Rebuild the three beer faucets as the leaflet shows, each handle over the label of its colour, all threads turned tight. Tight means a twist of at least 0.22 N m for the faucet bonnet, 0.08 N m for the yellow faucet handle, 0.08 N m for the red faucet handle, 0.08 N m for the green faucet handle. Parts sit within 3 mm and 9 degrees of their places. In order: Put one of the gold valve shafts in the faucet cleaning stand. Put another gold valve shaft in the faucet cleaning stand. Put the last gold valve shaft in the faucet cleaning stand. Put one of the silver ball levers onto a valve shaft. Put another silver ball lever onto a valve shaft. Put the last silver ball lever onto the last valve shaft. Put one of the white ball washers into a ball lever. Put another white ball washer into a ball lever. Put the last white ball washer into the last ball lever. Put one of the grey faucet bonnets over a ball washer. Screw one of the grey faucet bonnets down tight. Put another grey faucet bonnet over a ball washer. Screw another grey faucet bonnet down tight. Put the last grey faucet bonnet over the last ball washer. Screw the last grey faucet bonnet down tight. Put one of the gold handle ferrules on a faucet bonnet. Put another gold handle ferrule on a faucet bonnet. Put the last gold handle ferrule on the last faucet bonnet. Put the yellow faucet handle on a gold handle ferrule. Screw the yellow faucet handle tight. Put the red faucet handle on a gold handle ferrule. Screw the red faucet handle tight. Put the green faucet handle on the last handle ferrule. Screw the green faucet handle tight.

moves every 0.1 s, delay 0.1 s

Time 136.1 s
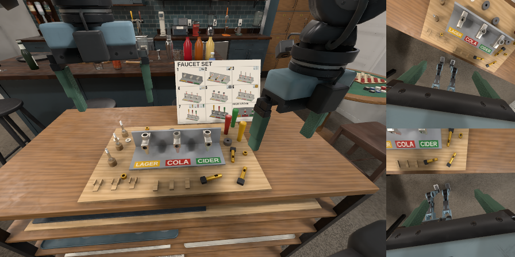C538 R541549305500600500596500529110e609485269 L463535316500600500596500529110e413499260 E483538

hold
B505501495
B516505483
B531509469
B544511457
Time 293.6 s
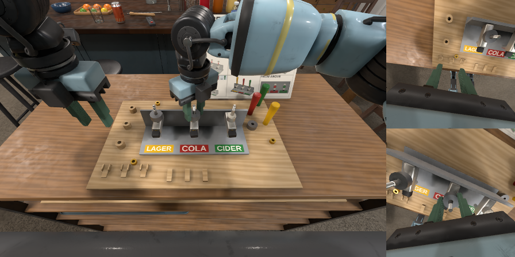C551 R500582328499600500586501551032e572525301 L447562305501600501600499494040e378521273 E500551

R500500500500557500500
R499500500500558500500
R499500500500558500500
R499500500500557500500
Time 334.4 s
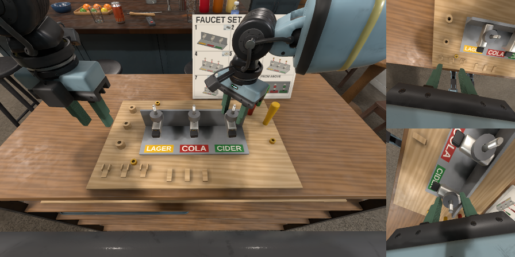C551 R527583328499600500425499566043e594514292 L447562305501600501600499494040e377521273 E500551

R500501500500443500500
R500500500500443500500
R500500500500442500500e501505501
R500500500500442500500
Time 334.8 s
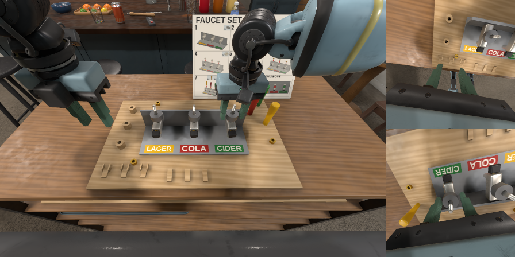C551 R528583328499600500400499496043e596519293 L447562305501600501600499494040e378521273 E500551

R500500500500443500500
R500500500500443500500
R500501500500442500500e501505501
R500500500500442500500
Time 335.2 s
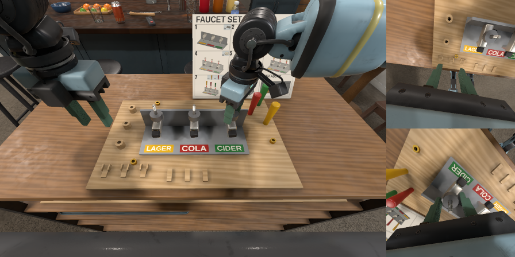C551 R528582328499600500439500421043e596521294 L447562305501600501600499494040e378520273 E500551

R500500500500443500500
R500500500500443500500
R500500500500442500500e500504501
R500500500500443500500
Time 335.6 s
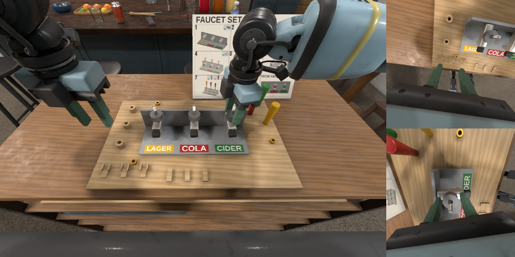C551 R528582328499600500533501406043e597524294 L447562305501600501600499494040e378521273 E500551

R500500500500443500500
R500500500500442500500
R500500500500442500500e499503501
R500500500500443500500
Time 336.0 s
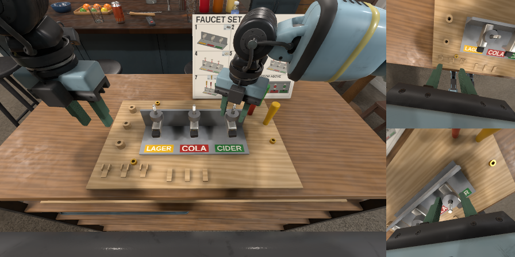C551 R528582328499600500594501465043e597527294 L447562305501600501600499494040e378521273 E500551

R500500500500443500500
R500501500500443499500
R500500500500443499500e499503501
R499500500500446500483
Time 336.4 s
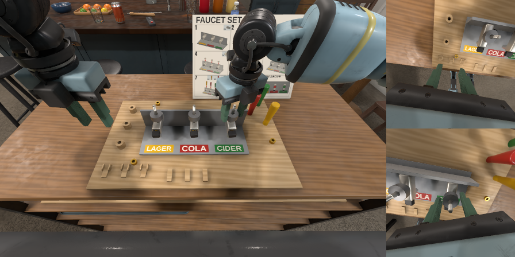C551 R528583328499600500592501539043e597529295 L447562305501600501600499494040e378521273 E500551

R500500500500466500500
R500500500500488500500
hold
hold
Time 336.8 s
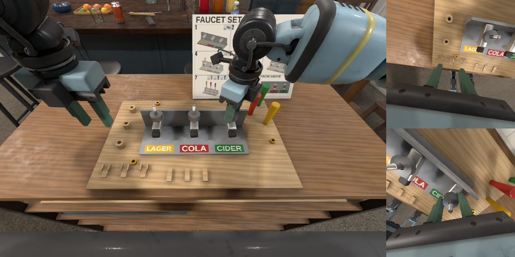C551 R528583328499600500560500580034e597530295 L447562305501600501600499494040e378521273 E500551

hold
R500500499500500500490
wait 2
R500500499500525500500
R500500499500549500500e498494500
R500500499500557500500
R500500499500558500500
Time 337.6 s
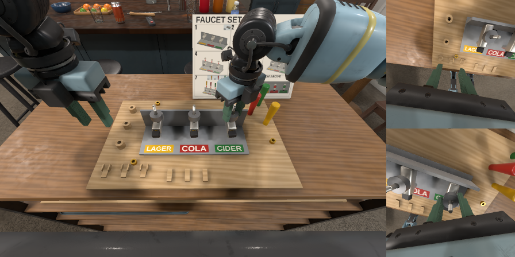C551 R528583328499600500589501545034e597529295 L447562305501600501600499494040e378521273 E500551

R500500499500558500500
R500500499500558500500e499492499
R499500499500559500500
R499500499500559500500
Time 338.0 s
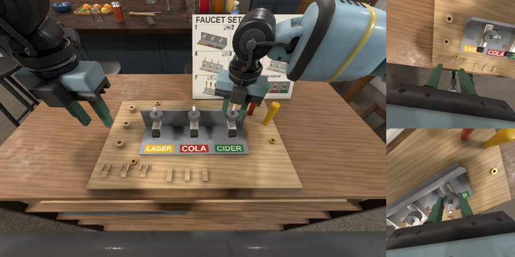C551 R528583328499600500596501471034e597527295 L447562305501600501600499494040e377521273 E500551

R499500499500558500500
R499500499500558500500e499492499
R499500499500558500500
R499500499500558500500
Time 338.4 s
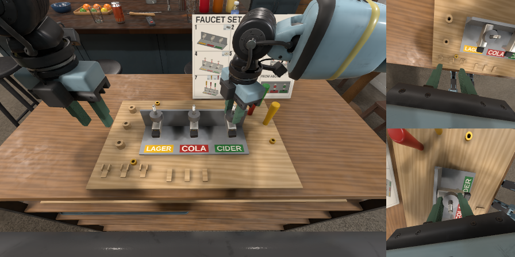C551 R528582328499600500528500404034e596524294 L447562305501600501600499494040e377520273 E500551

R499500500500558500500
R499500500500558500500
R499500500500558500500e499491498
R499500500500558500500
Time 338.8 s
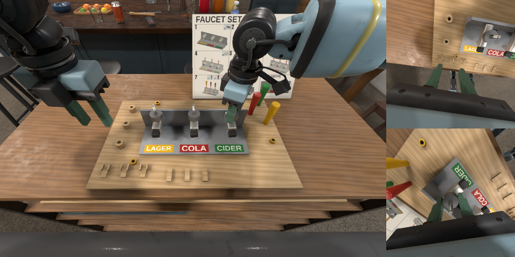C551 R528582328499600500444499417034e596522294 L447562305501600501600499494040e377521273 E500551

R499500500500558500500
R500500500500558500500
R500500500500557500500e497489498
R500500500500557500500
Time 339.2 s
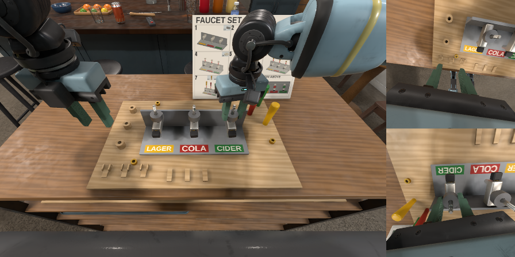C551 R528583328499600500400499491034e596520293 L447563305501600501600499494040e378521273 E500551

R500500500500558500500
R500500500500558500500
R500500500500557499500
R500500500500557499500e497489497
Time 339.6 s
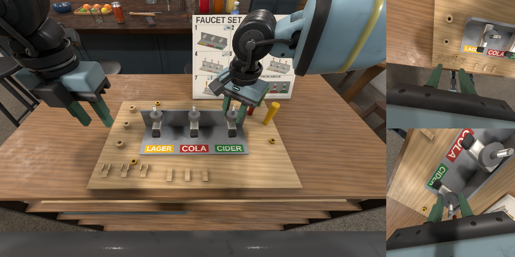C551 R527583328499600500429499571034e595516292 L447563305501600501600499494040e378521273 E500551

R500500500500557500500
R500500500500554500500
R500500500500534500500
R500500500500508500510
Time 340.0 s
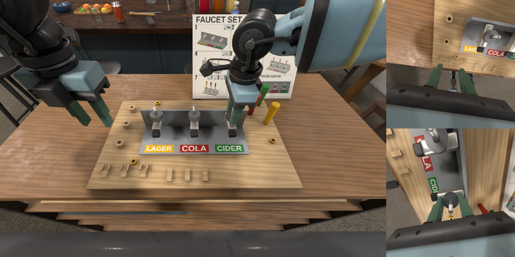C551 R527583328499600500501500600034e594511291 L447562305501600501600499494040e378521273 E500551

R500500500500480500509
R500500500500458500500e502505501
R500500500500449500500
R500500500500448500500
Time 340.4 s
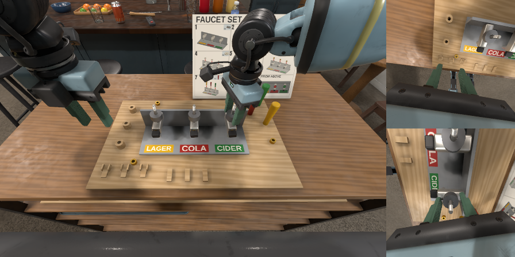C551 R527582328499600500464499593043e594512292 L447562305501600501600499494040e378520273 E500551

R500500500500447500500
R501500500500447500500
R500500500500448500500e502505501
R500500500500448500500
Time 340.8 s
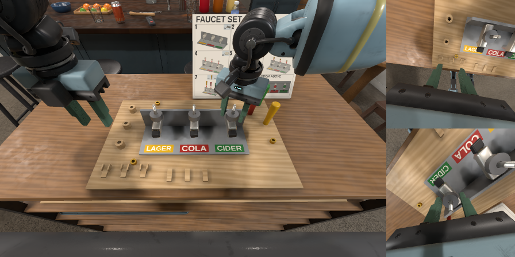C551 R528582328499600500408499539043e595516293 L447562305501600501600499494040e378520273 E500551

R500500500500447500500
R500501500500447500500
R500500500500448500500
R500500500500448500500e501505501
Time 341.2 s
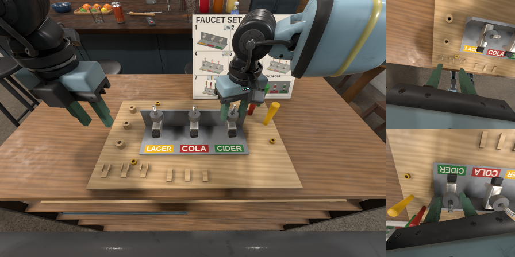C551 R528583328499600500405499470043e596520293 L447562305501600501600499494040e378521273 E500551

R500500500500447500500
R500500500500451500483
R500501500500469500500
hold
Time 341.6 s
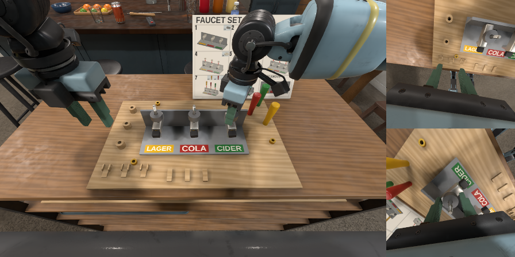C551 R528583328499600500458500409035e596523294 L447562305501600501600499494040e378521273 E500551

hold
R500500500500500500500
hold
R500500500500500500490
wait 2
R500500500500523500500e500495499
R500500500500545500500
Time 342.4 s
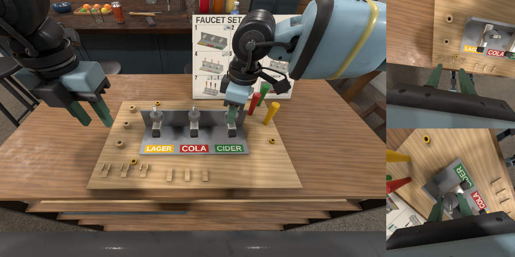C551 R528583328499600500462500407033e596523294 L447562305501600501600499494040e378521273 E500551

R500500500500552500500
R500500500500553500500e498491498
R500500500500553500500
R500500500500553500500
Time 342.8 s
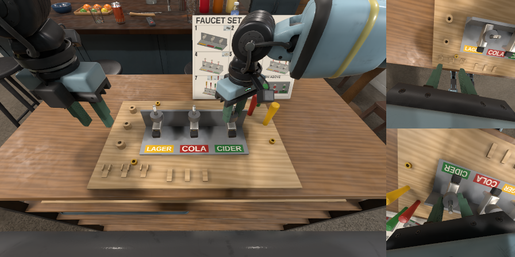C551 R528583328499600500410499457033e596520293 L447562305501600501600499494040e378521273 E500551

R500500500500554500500
R500500500500483500490 L500501500
R500500500500459500490
hold
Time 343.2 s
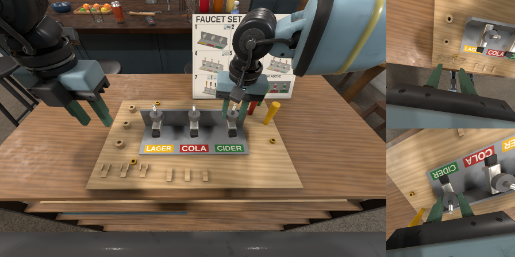C551 R528583328499600500401499514034e596518293 L447562305501600501600499494040e378520273 E500551

hold
hold
R500500500500510500490e498494499
R500500500500518500500
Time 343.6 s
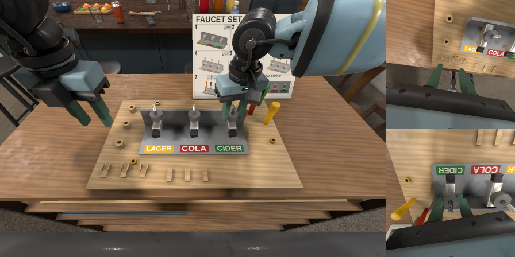C551 R528583328499600500402499478032e596520293 L447562305501600501600499494040e378521273 E500551

R500500500500523500500
R500500500500522500500
R500500500500514500500
R500500500500506500500
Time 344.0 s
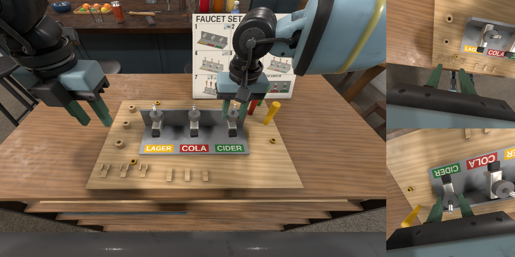C551 R528582328499600500400499505035e595517293 L447562305501600501600499494040e378520273 E500551

hold
hold
R500500500500502500515
hold
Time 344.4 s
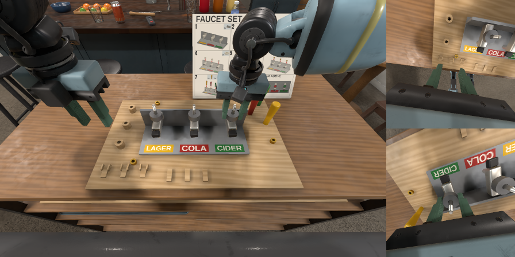C551 R528582328499600500400499509034e595517293 L447562305501600501600499494040e378520273 E500551

hold
hold
R500494500
R500484500
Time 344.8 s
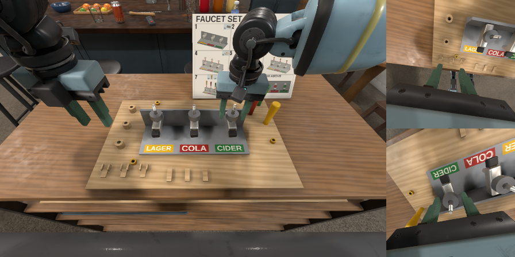C551 R528582328499600500401499510049e595517293 L447562305501600501600499494040e378520273 E500551

R501474500500499500500
R504466499500498500500
R509469498500496500486
R516481497500492500500
